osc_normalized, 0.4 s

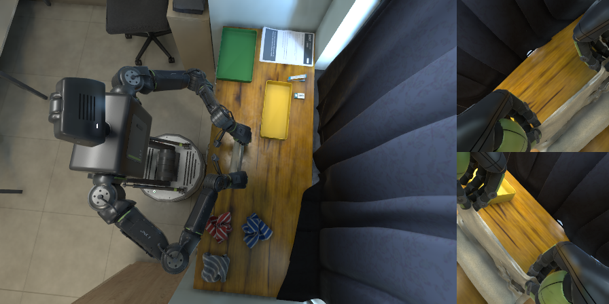R 500 -93 837, -1 2 -100, 97 25 -1, 0, tips 15 45 121, 20 57 125, 4 54 124, -13 52 122, -28 54 109. L 506 77 852, 0 -4 -100, -97 24 -1, 0, tips 16 -44 122, 21 -57 125, 4 -53 123, -13 -52 122, -28 -54 109. Base. Camera 467 -190 1922, -2 20 -98, 100 8 0

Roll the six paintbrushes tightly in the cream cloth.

[-0.090, 0.003, -0.022, 0.002, -0.012, 0.001, 1.00, 0.000, 0.000, 0.000, 0.000, 0.000, 0.000, 0.000, 0.000, 0.000, 0.000, 0.000, 0.000, 0.000, 0.000, 0.000, -0.105, -0.006, -0.022, 0.000, 0.000, 0.000, 1.00, 0.000, 0.000, 0.000, 0.000, 0.000, 0.000, 0.000, 0.000, 0.000, 0.000, 0.000, 0.000, 0.000, 0.000, 0.000, 0.000, 0.000, 0.000]
